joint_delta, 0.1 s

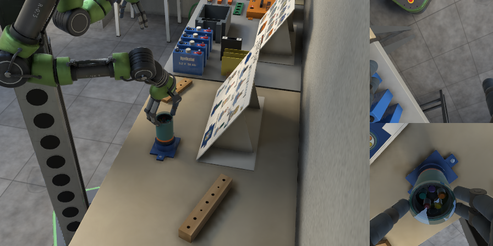R joints 5 -43 132 23 -55 143, 257 -201 986, 0 0 -100, -91 -41 0, 53, tips 0 -35 144, 12 35 146, -12 35 146. L joints 31 -16 126 -42 -105 -104, 271 421 1042, 0 0 -100, -51 86 0, 126, tips 0 75 145, 12 -74 147, -12 -74 147. Torso joints 813. Base. Camera 35 -1206 1802, 22 74 -64, 96 -28 0

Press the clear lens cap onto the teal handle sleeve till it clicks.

R502496526496480508508t500495500i500506500m500506500 B500500500
